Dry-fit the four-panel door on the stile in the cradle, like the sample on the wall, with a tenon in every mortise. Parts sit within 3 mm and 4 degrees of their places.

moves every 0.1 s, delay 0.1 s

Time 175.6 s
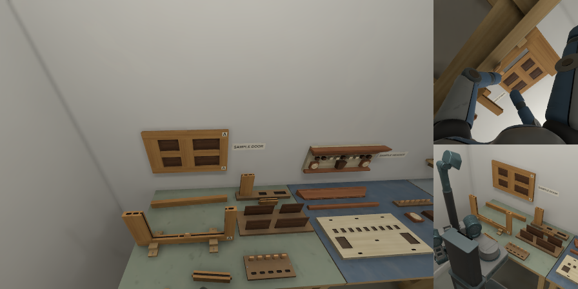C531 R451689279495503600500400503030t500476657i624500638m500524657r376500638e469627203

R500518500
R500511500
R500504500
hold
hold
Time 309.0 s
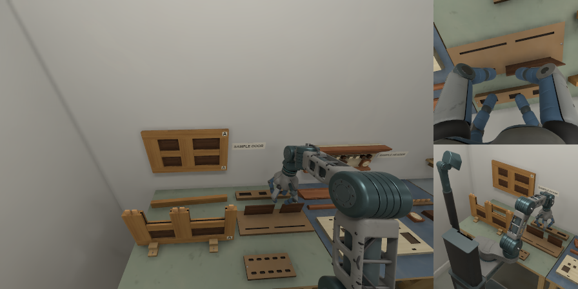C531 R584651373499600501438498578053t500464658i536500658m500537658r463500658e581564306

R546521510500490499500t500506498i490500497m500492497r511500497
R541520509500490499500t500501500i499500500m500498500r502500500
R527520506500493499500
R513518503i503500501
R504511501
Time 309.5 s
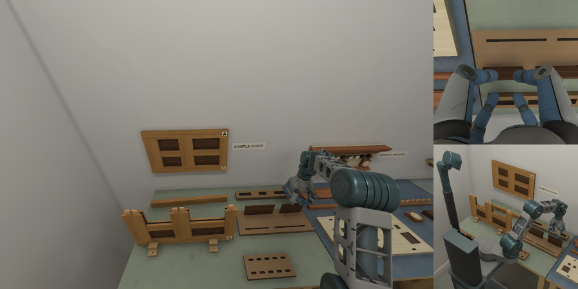C531 R604662377499600500426500567047t500467657i532500657m500533657r468500657e589570313

R500504500500500499500
hold
hold
hold
hold
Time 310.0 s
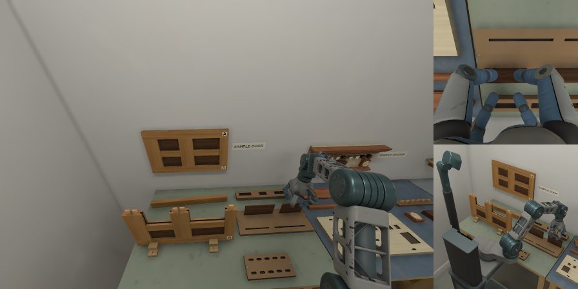C531 R605664378500600500426500567048t500467658i533500657m500534658r467500658e589570314

R500506500t500505500i495500500m500495500r505500500
R500512500
R500515500t500505500i495500500m500495500r505500500
R500514501t500505500i495500500m500495500r505500500
R500511500t500505500i495500500m500495500r505500500
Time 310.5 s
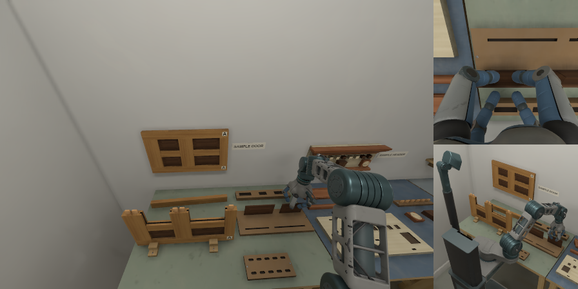C531 R605670378500600500426500567037t500473658i528500657m500529658r472500658e589572316

R500508500t500505500i495500500m500495500r505500500
Rt500505500i495500500m500495500r505500500
Rt500505500i495500500m500495500r505500500
Rt500505500i495500500m500495500r505500500
Rt500505500i495500500m500495500r505500500
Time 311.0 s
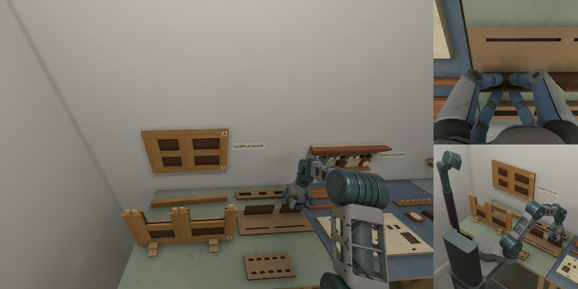C531 R605672378500600500426500567022t500481658i521500657m500521658r480500658e589573316

Rt500505500i495500500m500495500r505500500
Rt500506500i495500500m500495500r505500500
Rt500501500i495500500m500495500r503500500
Rt500502499i499500499m500499499r502500499
Rt500516490i478500486m500477486r524500485
Rt500530479i459500467m500458467r543500466
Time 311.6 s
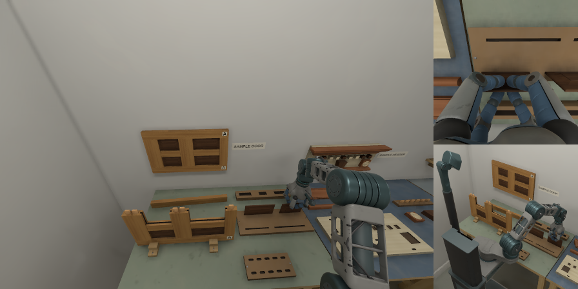C531 R605672378500600500426500567010t500486657i514500657m500515657r485500657e589573316

Rt500538469i451500450m500450449r551500448
R500500500t500536470i452500451
Ri452500450
R500499500t500536470
R500492500
R500483500
R500473500e498493490
R499467500e498493488
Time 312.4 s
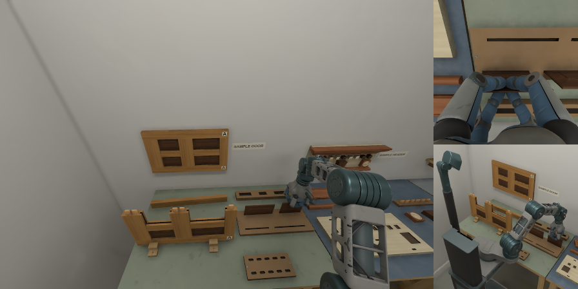C531 R605667378500600500426500567008t500487656i513500656m500514656r486500657e589571314

R495459498
R487454495
R475458490
R464466485
R457472484
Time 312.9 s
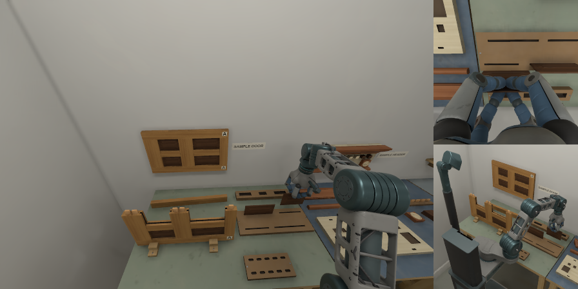C531 R595644374500600500426500567008t500487656i513500656m500514656r486500657e583563304

R453476485
R451481487
R449484488
R449485489
R449485490
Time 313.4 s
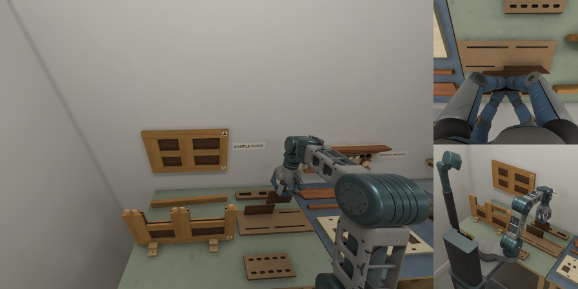C531 R569634367501600500426500567008t500487656i513500656m500514656r486500657e575557296

R449485490
R449485489
R449485489
R450485489
R450485490
